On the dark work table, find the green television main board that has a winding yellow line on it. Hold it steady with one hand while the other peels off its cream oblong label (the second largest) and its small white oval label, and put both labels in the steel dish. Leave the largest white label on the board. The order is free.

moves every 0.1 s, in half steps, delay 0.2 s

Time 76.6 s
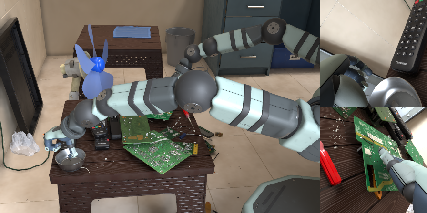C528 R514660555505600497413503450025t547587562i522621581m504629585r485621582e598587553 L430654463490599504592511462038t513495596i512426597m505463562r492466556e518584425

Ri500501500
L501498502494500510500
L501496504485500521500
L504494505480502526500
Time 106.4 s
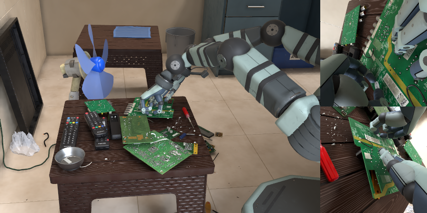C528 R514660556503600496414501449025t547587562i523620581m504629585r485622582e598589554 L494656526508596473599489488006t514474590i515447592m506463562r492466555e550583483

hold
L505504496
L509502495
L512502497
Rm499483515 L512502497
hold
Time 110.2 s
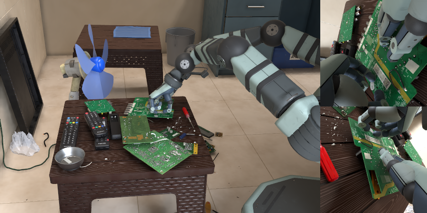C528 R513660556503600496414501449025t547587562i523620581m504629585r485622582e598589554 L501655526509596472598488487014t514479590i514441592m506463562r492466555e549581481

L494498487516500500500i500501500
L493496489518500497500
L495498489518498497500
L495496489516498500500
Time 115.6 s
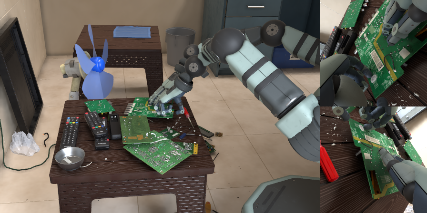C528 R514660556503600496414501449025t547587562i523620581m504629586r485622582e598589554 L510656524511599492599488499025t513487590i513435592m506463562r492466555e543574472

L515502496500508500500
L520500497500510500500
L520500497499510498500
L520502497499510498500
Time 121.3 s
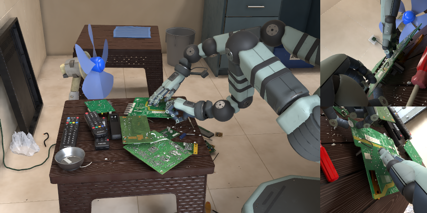C528 R513660556503600496414501449025t547587562i523620581m504629585r485622582e598589554 L510657526442578525569563464003t515472590i515449591m506463562r492466555e555579484

hold
hold
Rm500481517
L500500500
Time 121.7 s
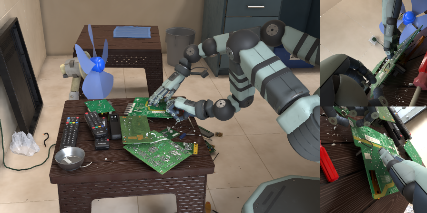C528 R514660556503600496414501449025t547587562i523620581m504629585r485622582e598589554 L511656525442578525569563464003t515472590i515449591m506463562r492466555e555578484

hold
Rm500482516
Rm500481516
L499502498t500499500i500501500
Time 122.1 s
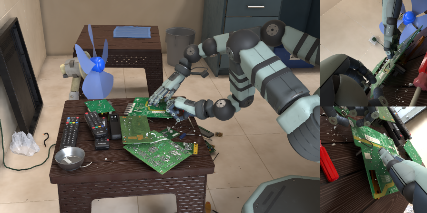C528 R514660556503600496414501449025t547587562i523620581m504629585r485622582e598589554 L511656525442578525569563464003t515472590i515449591m506463562r492466555e555578484

L501504496t500497499i500502499m500500499r500500499
Rm500482515 L501506496t500498500i500501500m499500500r500501500
L501504498r500500501
Rm500482515 Lt500498499i500502499m500500499r500500499
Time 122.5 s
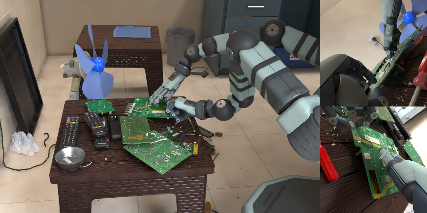C528 R513660556503600496414501449025t547587562i523620581m504629586r485622582e598589554 L511656525442578525569563464001t515470590i515450591m506463562r492466555e555579484

Lm500500497r500500497
Lt500500501i500501501m500500501r500500501
Lt500500501i500500501m500500501r500500501
Lt500498500i500502500m500500499r500499499
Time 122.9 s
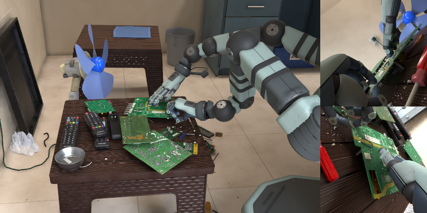C528 R514660556503600496414501449025t547587562i523620581m504629585r485622582e598589554 L511657525442578525569563464000t515469589i515451590m505463561r492466554e555579484

Lt500501500i500500501m500500501r500500501
Rm500481516 Lr500500501
Lt500504500i500497500
hold
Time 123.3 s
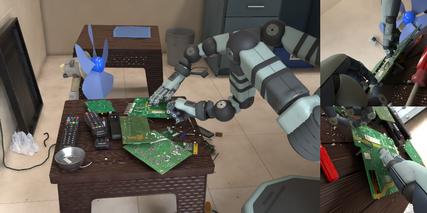C528 R514660556503600496414501449025t547587562i523620581m504629585r485622582e598589554 L511657525442578525569563464000t515469590i515451592m505464562r492466555e555579484

L499500498
L497498497
L497500497
L497502497
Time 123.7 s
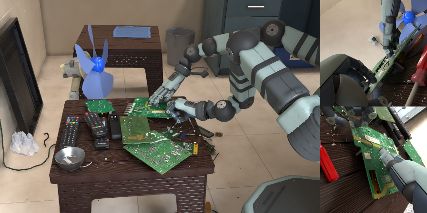C528 R514660556503600496414501449025t547587562i523620581m504629586r485622582e598589554 L511657525442578525569563464003t515472590i515449592m505464562r492466555e555579484

L499504496
L499504498
hold
L502502499
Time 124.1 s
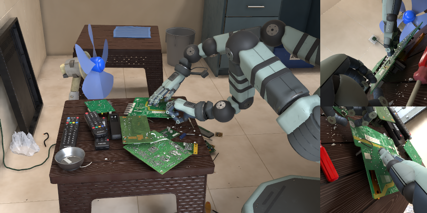C528 R514660556503600496414501449025t547587562i523620581m504629586r485622582e598589554 L510657524442578525569563464004t515472590i515449592m505464562r492466555e555579484

Rm499481515 L503502497
L503502497
L503500497
Rm500481516
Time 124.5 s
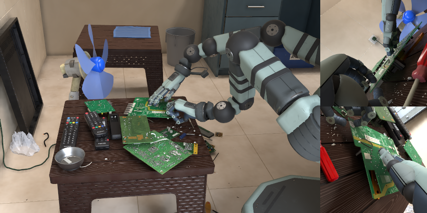C528 R513660556503600496414501449025t547587562i523620581m503629585r485622582e598589554 L511657524442578525569563464004t515472590i515448592m505464562r492466555e555579484

Li500502500
hold
Rm500480517
hold
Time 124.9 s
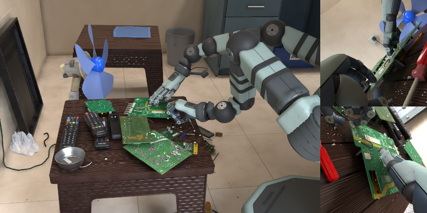C528 R514660556503600496414501449025t547587562i523620581m503629585r485622582e598589554 L511657524442578525569563464004t515472590i515448592m505464562r492466555e555579484

L502502499
Rm500481517 Li500502499
L503502497
hold
Rm500482516 Li500502499
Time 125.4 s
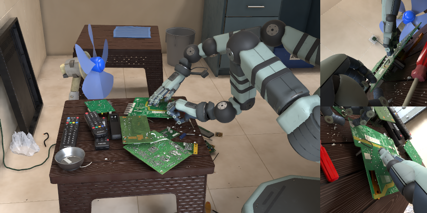C528 R514660556503600496414501449025t547587562i523620581m504629586r485622582e598589554 L511657524442578525569563464004t515472590i515448592m505464562r492466555e556579485

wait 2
Rm500482515 L498500501
L498498501
L494498502i500502499
Rm500480516 L492500502i500502499
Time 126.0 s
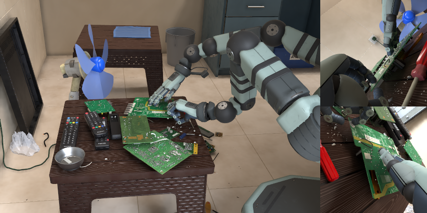C528 R514660556503600496414501449025t547587562i523620581m504629585r485622582e598589554 L512657524442578525569563464004t515472590i515449591m505464562r492466555e556579484

L492504502
L498506501i500499500
L502506499i500499501
L506506498
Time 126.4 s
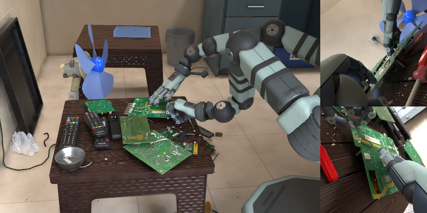C528 R513660556503600496414501449025t547587562i523620581m504628586r485622582e598589554 L510657524442578525569563464003t515472590i515450590m505464562r492466555e555579484

L508504498i500499502
L507504496
Li500501501
hold
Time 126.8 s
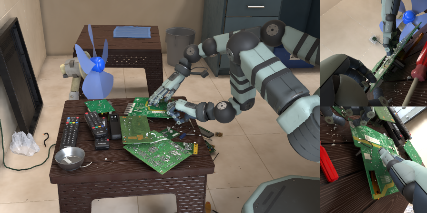C528 R513660556503600496414501449025t547587562i523620581m504628586r485622582e597589554 L511657524442578525569563464004t515472590i515447592m505464562r492466555e556579485

Rm500481516
Li500503499
L502504499
Rm500481516 Li500504498
L503504497
L503504497
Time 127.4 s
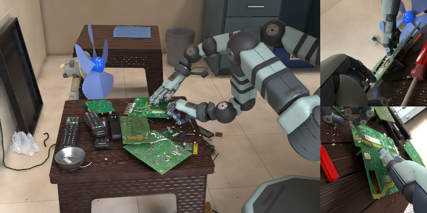C528 R514660556503600496414501449025t547587562i523620581m504629585r485622582e598589554 L512657524442578525569563464005t515473590i515447593m505464562r492466555e556579485

Li500504498
hold
Li501505499
L502502499
L501500502
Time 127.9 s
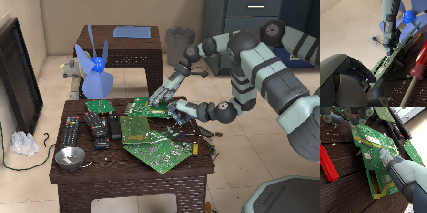C528 R514660556503600496414501449025t547587562i523620581m504629585r485622582e598589554 L512657524442578525569563464004t515473590i515448592m505464562r492466555e556579485

L499496504
L496496509
L492496510i500502499
L491496506i500498500
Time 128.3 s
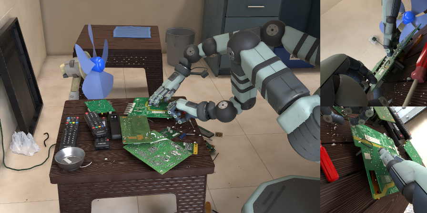C528 R514660556503600496414501449025t547587562i523620581m504629585r485622582e598589554 L512657525442578525569563464002t515472590i516452591m505464562r492466555e556579484

L493498504
L494498502
L496498499i500498501
Rm500481517 L498496499
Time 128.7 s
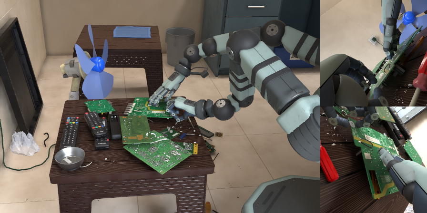C528 R514660556503600496414501449025t547587562i523620581m504629585r485622582e598589554 L510656526442578525569563464003t515472590i516450591m505464562r492466555e555578484

Li499499500
L500498500
Rm500482516 Lt500499501
hold
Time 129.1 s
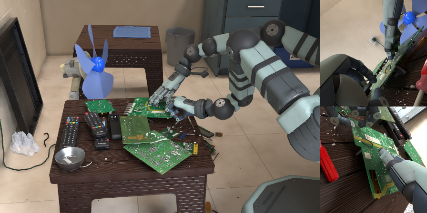C528 R514660556503600496414501449025t547587562i523620581m504629585r485622582e598589554 L510655526442578525569563464004t515473590i515448591m505464562r492466555e555578483

Lt499499500
L499500498499500498500
L498502499495500491500
Rm500482515 L496502499491500482500
L496500501490500478500
L498502501489502476500
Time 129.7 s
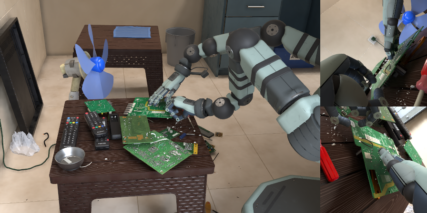C528 R514660556503600496414501449025t547587562i523621581m504629585r485622582e598589554 L510656526446581523572559463004t514473591i515448591m505464562r492466555e553574480

Rm500481516 L499502502489502476500
L498502501489502476500
Rm500480516 L498502501488500478500
L498502501490500478500t501499499
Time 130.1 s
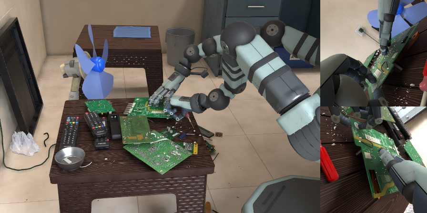C528 R514660556503600496414501449025t547587562i523621581m504629585r485622582e598589554 L510656526458589517579545459004t514473591i515448591m505464562r492466555e549570474

L501502502494500485500
L500500500t501499500
Rm500480516
hold
